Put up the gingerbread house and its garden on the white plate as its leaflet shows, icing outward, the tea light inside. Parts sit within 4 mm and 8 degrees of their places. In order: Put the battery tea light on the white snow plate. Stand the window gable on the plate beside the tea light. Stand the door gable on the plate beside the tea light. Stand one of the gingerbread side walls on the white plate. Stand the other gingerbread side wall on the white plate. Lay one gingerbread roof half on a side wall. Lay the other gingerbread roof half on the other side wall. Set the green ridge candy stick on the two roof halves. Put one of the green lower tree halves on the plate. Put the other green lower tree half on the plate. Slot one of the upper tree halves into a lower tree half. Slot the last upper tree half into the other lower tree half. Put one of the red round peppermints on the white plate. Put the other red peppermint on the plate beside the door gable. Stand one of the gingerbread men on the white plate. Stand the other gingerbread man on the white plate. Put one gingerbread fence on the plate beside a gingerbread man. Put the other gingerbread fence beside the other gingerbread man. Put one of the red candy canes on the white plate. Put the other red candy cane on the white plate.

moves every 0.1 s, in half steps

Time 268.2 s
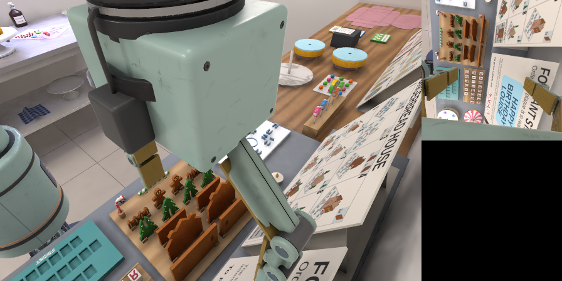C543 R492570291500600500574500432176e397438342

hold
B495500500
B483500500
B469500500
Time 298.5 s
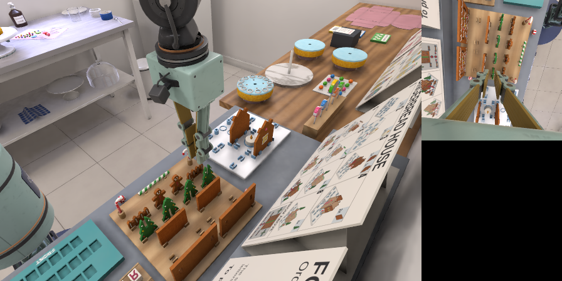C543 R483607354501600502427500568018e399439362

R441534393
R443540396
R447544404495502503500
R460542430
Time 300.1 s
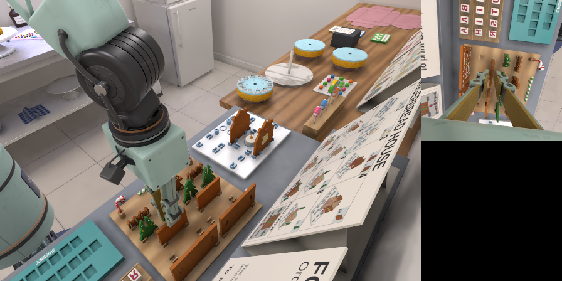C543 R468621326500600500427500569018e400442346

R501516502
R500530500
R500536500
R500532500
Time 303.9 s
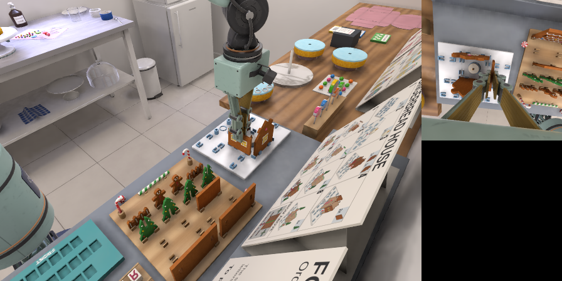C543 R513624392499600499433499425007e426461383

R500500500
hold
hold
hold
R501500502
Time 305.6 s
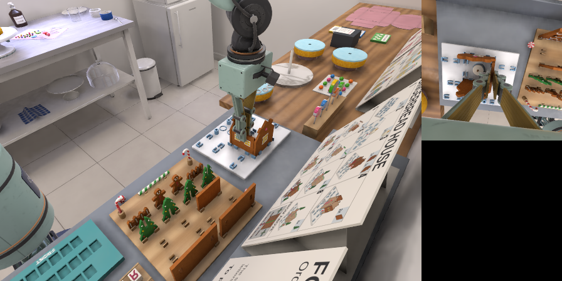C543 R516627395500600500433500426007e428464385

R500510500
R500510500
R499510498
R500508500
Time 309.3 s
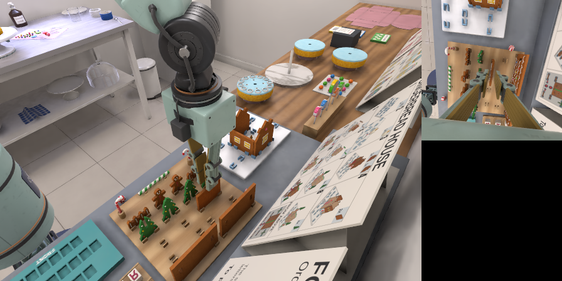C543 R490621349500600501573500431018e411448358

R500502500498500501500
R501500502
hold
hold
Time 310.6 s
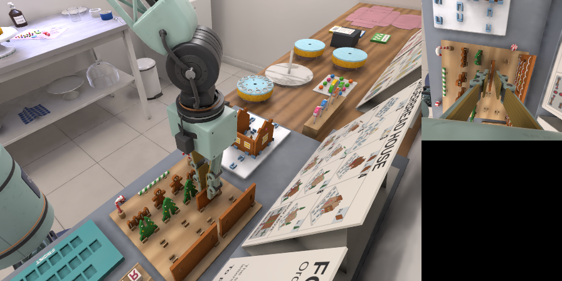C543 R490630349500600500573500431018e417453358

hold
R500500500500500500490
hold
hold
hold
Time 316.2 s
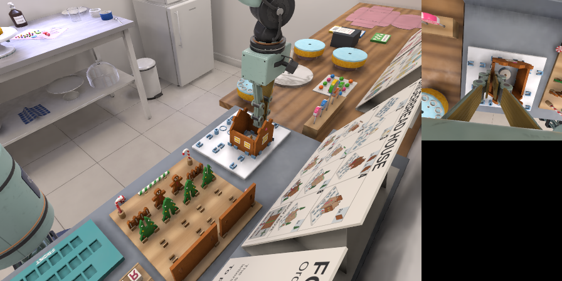C543 R531629413500600500434500425007e437476395

hold
hold
R500500500500500500511
hold
hold
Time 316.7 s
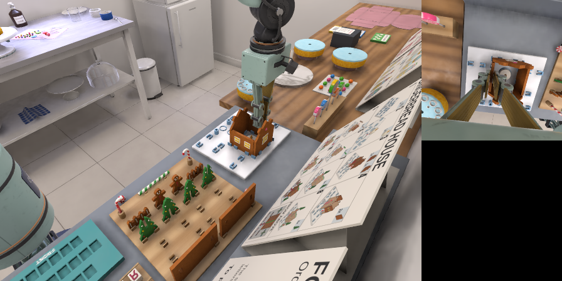C543 R531629413500600500434500425016e437476395

hold
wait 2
R500486500
R500470500
R500448500
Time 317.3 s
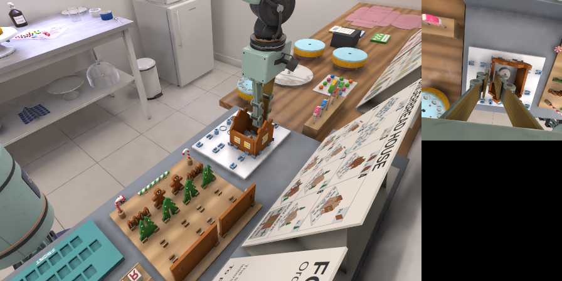C543 R531626413500600500434500425018e436474395

R499438498
R493434486500506500500
R484442468500512500500
R470454437501520502500
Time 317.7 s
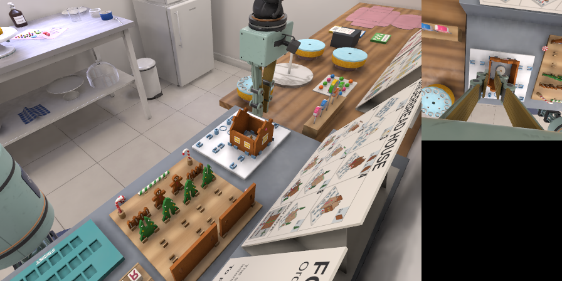C543 R530613410501600500430500428018e430467392

R458464409501526502500
R449472391501534502500
R445480387499542503500
R447488386499552503500
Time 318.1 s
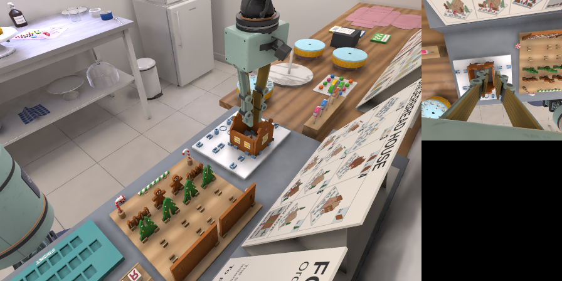C543 R520607388501600501415501447018e421456380

R447494386499558503500
R446498384499564503500
R444500385497568504500
R445502387497572504500
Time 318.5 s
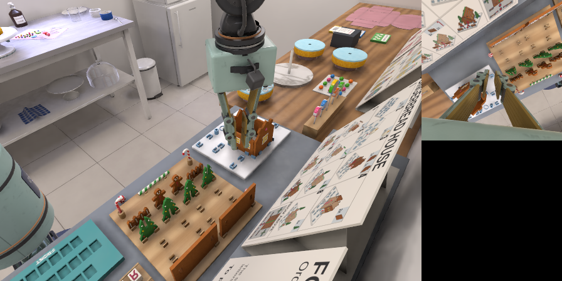C543 R509606364501600502400502490018e414450367

R444504385497572504500
R446508384497566504500
R446510384497560504500
R447514386497552504500
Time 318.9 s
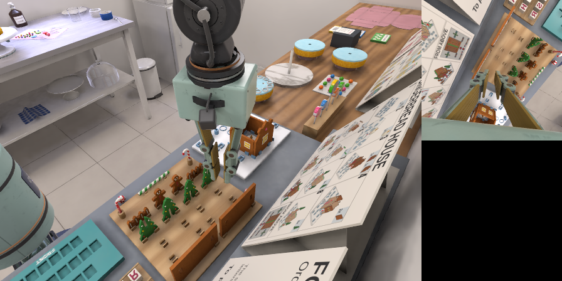C543 R499607343501600502406500534018e408446354

R448518388496546502500
R449522391496538502500
R450526397496530502500
R462528421496520502500
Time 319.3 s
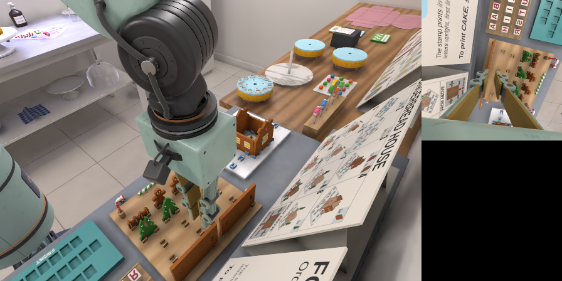C543 R487612316501600502423500564018e404446341

R475528450496514502500
R488524477
R498520492495502503500
R502510499
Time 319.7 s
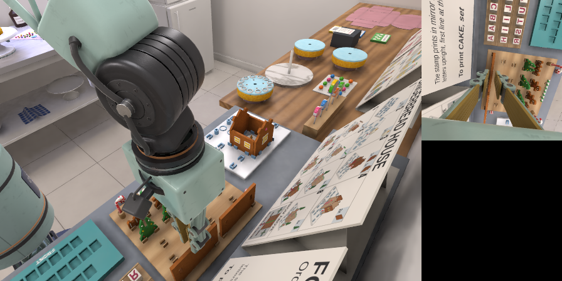C543 R483616309501600501427500569018e405447337

hold
hold
R500500500500500500500
hold
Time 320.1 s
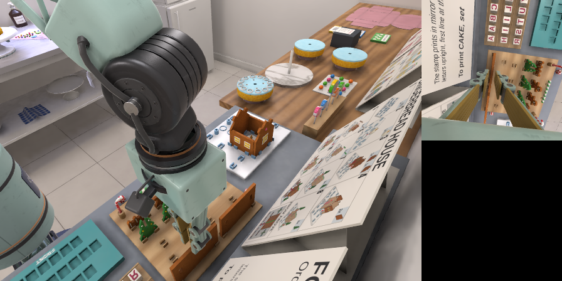C543 R483617310500600500427500569018e406448337

hold
R500508500
R500518500
R500532500
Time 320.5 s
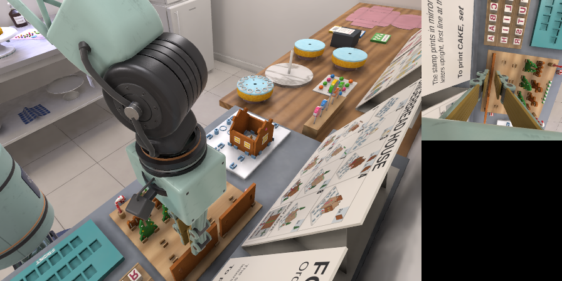C543 R483619309500600500427500569018e407449337

R500540500
R500536500
R500524500
R498510501
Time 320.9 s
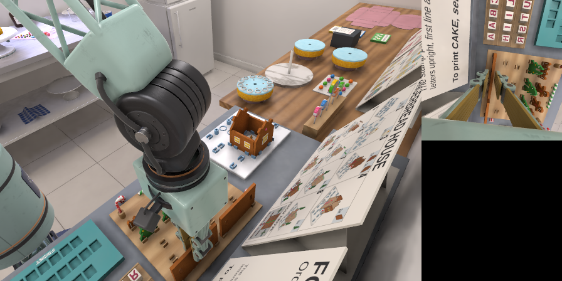C543 R483626309500600500427500569018e411452335

hold
hold
R500498500500500500490
hold
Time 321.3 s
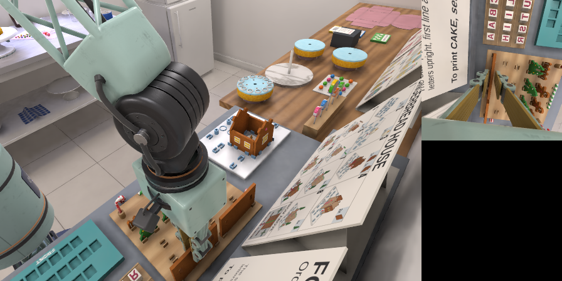C543 R483626309500600500427500569017e411452335

hold
hold
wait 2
R500488500
R500470500
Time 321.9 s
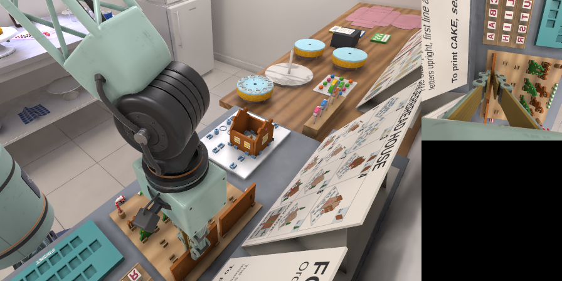C543 R483625309500600500427500569007e410452336

R500440500
R500420500
R500410500
R503414505499496503500
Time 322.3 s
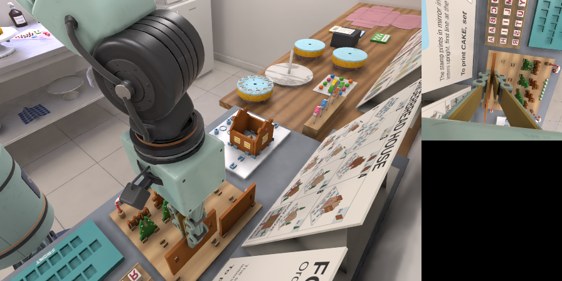C543 R483610309501600500427501569007e402445339

R511430526499490507500
R520448553501484511500
R534468581500474518500
R541482603498464523500
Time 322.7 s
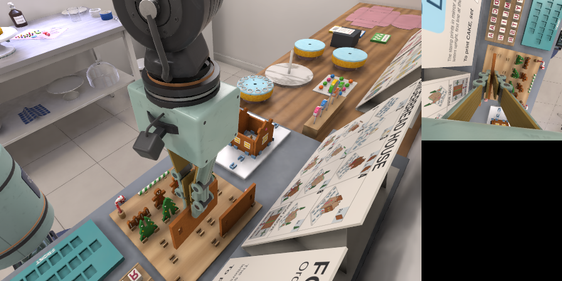C543 R486599317496600500422497562007e401443346

R545494612498454528500
R541502607500450531500
R538506597500448531500
R536512589500448531500
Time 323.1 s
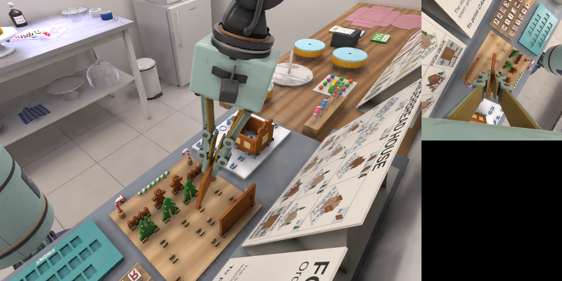C543 R495597341475597492407478529007e417452359

R532510585500446531500
R532514580501446533500
R531514579499448534500
R533516578498448532500
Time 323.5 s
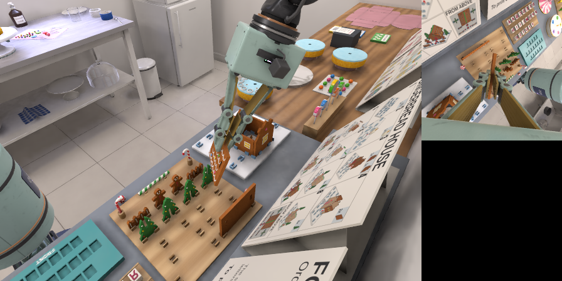C543 R502599358459589479410457492007e432467374

R533518584497448530500
R537520591497448530500
R542526600497448530500
R544530605499450530500
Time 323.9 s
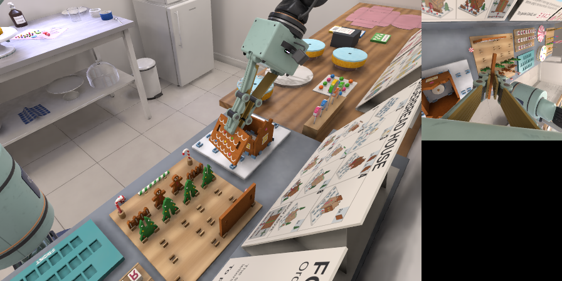C543 R508601374453580463427441465007e444485393

R545534607498458523500
R545536598497468520500
R535536574497478513500
R526536547499488507500
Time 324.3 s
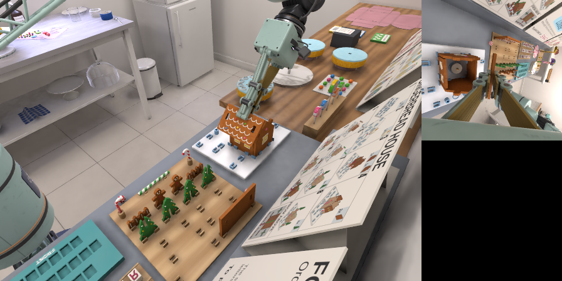C543 R518609397453571448451430448007e452505411

R516526523499494503500
R514522515
R506512508
hold
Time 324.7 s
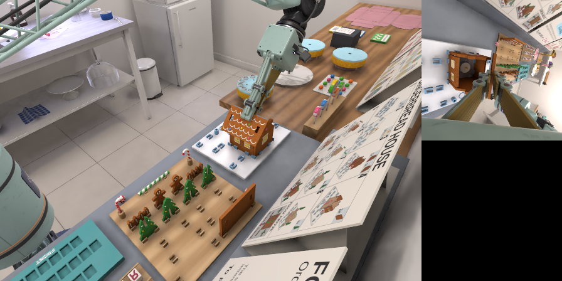C543 R521613401453570447453429447007e455512414

hold
hold
hold
R504502503
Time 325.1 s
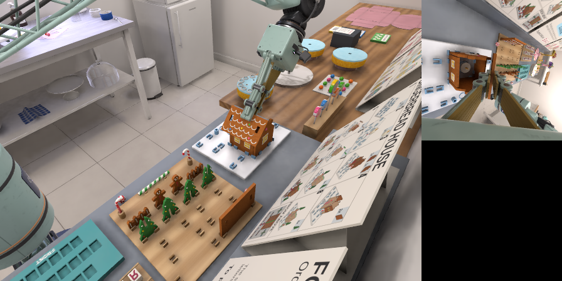C543 R521613401453571447453429447007e455512414

R504506504
R505508506
R504508504
R504508504
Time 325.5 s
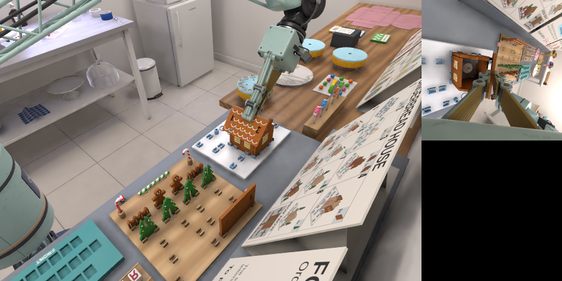C543 R522614402453571447453429447007e455514415

R504508504
R505506506
R505506506
R502504504
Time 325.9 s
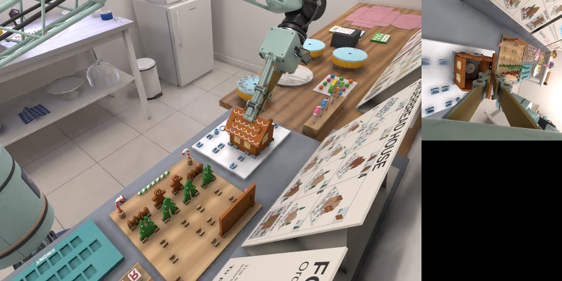C543 R523615403453571447453429447007e456517415

hold
hold
hold
R500500500500500500511
hold
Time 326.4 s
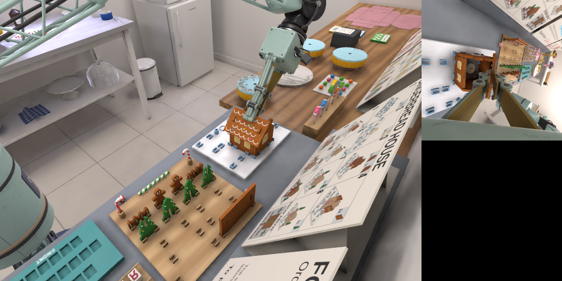C543 R523616403453571447453429447007e456517415

hold
hold
hold
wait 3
R505492506
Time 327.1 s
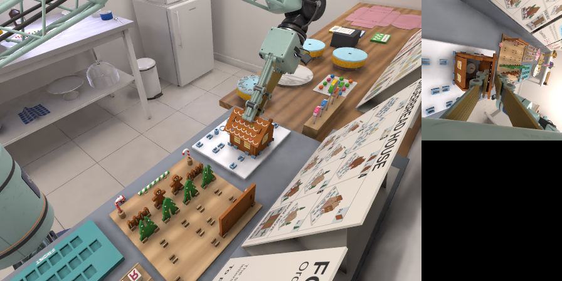C543 R523616403453571447453429447018e456517415

R513480513
R523468524
R525458528500500500500
R521454514501500497500
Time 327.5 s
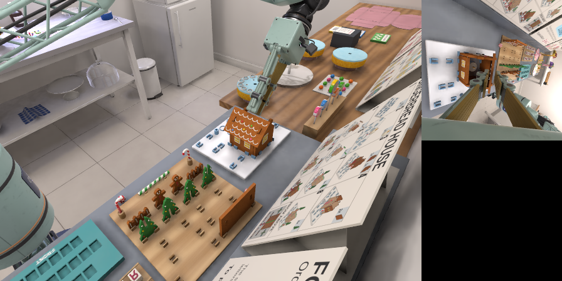C543 R527610407453571447453430447018e457521417

R509454491504500496540
R493460459505500493540
R480470438508500489540
R473476429511500486540
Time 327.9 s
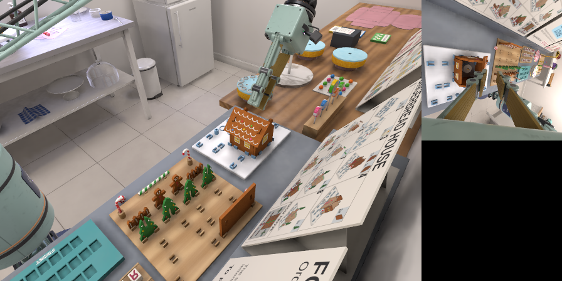C543 R527601401457575450449434445037e453507412

R470480428513498482540
R470486428514498479540
R470488428516498478540
R471492425519498475540
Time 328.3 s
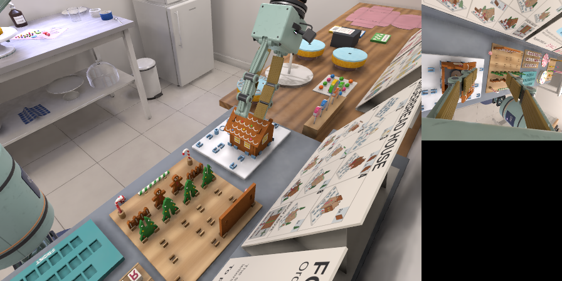C543 R520599385468584456442446439094e441482399

R467494422520498474540
R464498415523498470534
R463504409526498467500
R459512402526500467500
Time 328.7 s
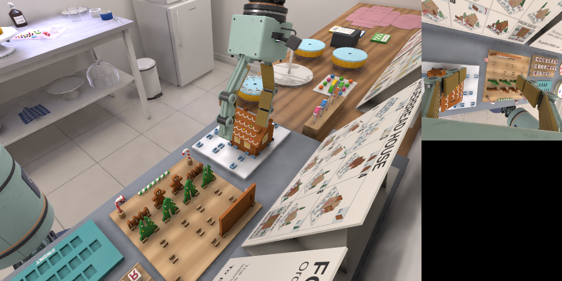C543 R513600367487594469435468431142e424459383

R459520397524498468500
R464536397521498471500
R466550401517500476500
R477560424513500482500
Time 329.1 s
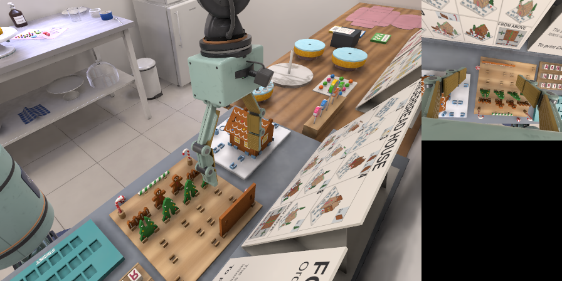C543 R505607346507598484431493428142e410447365

R490562454507500487500
R500548478504500494500
R503532492
R504514498
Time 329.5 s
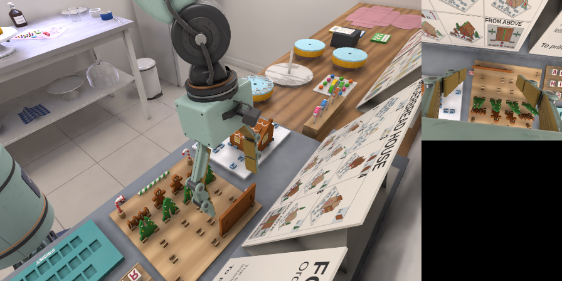C543 R504618339512599489431500427142e412449358

hold
hold
R502512499
R505524497
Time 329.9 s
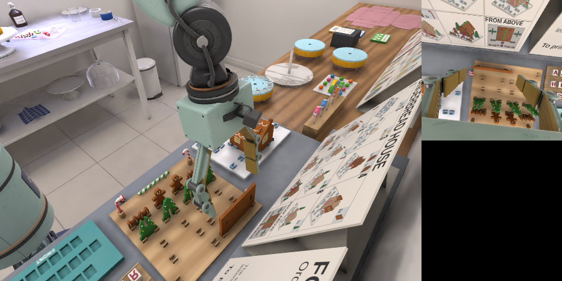C543 R504619339512599488431500427142e413450358

R508544494
R508552494
R506546495
R503532496
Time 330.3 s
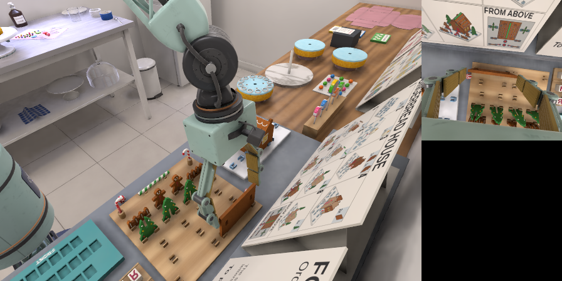C543 R506628338512599488431499427142e420455357

R499514498
hold
R500500500
R500498500499500498483
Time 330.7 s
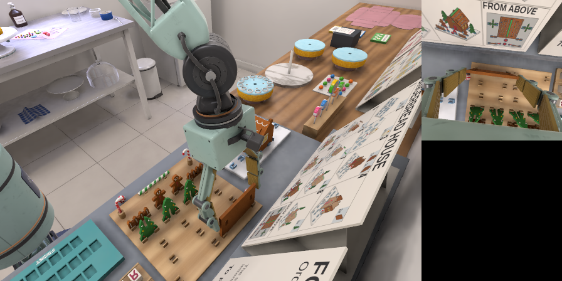C543 R506630337512599488431500427142e420456357

hold
R500500500
hold
hold
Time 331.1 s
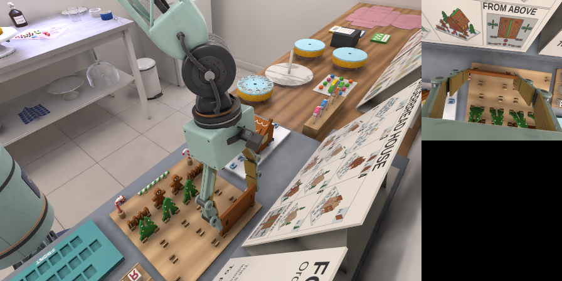C543 R506630337513598488431500427127e420456357

hold
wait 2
R500488500
R500472500
R502442504504504500500
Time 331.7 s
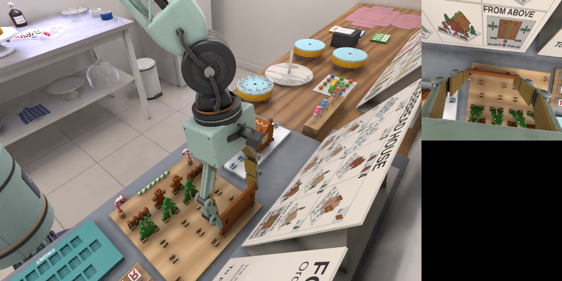C543 R506629337513598488431500427127e419455357

R505420511507510501500
R513406529513520503500
R520406553519530502500
R531420574523540502500
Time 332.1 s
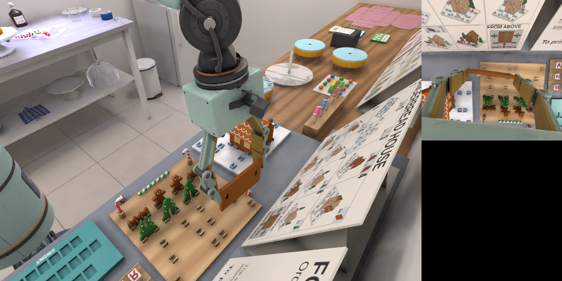C543 R508609343512599494422506438127e410447359

R536436589528546502500
R542456596532550502500
R540470592535552503500
R537478587536552500500
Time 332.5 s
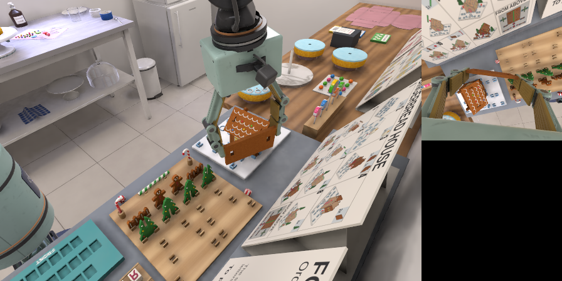C543 R516598362511599510405513472127e410447362

R536488585538552499500
R533490584538552499500
R533494584537552497500
R535498588535552498500
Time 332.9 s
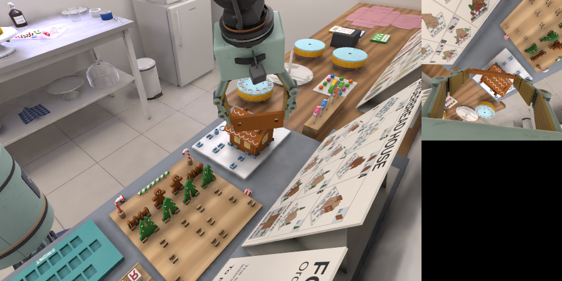C543 R523596380518595527402515513127e412448364

R536502594535552498500
R541510603535550498500
R539516608532548497500
R536524603528540497500
